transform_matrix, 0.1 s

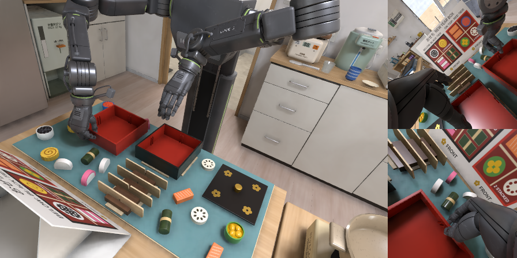R 541 -119 782, -43 -5 -90, 88 21 -44, 2, tips 13 31 104, 18 47 106, 3 45 105, -10 39 102, -23 41 92. L 419 86 921, 0 0 -100, -100 0 0, 81, tips 13 10 103, 18 -89 104, 3 -90 105, -11 -90 102, -24 -88 86. Base. Camera 927 381 1281, -75 -31 -59, -48 86 17
right matrix: -0.211 0.875 -0.435 0.541 0.976 0.210 -0.051 -0.119 0.047 -0.435 -0.899 0.782; gripper: 0.002; thumb: 0.013 0.031 0.104; index: 0.018 0.047 0.106; middle: 0.003 0.045 0.105; ring: -0.010 0.039 0.102; little: -0.023 0.041 0.092
left matrix: 0.004 -1.000 -0.002 0.419 -1.000 -0.004 -0.001 0.086 0.001 0.002 -1.000 0.921; gripper: 0.081; thumb: 0.013 0.010 0.103; index: 0.018 -0.089 0.104; middle: 0.003 -0.090 0.105; ring: -0.011 -0.090 0.102; little: -0.024 -0.088 0.086
base: 0.000 0.000 0.000

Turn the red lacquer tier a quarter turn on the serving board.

right matrix: -0.210 0.874 -0.439 0.541 0.976 0.213 -0.044 -0.119 0.055 -0.437 -0.898 0.780; gripper: 0.000; thumb: 0.012 0.052 0.095; index: 0.017 0.033 0.101; middle: 0.003 0.041 0.103; ring: -0.010 0.037 0.102; little: -0.023 0.041 0.091
left matrix: 0.004 -1.000 -0.002 0.419 -1.000 -0.004 0.000 0.085 0.000 0.002 -1.000 0.921
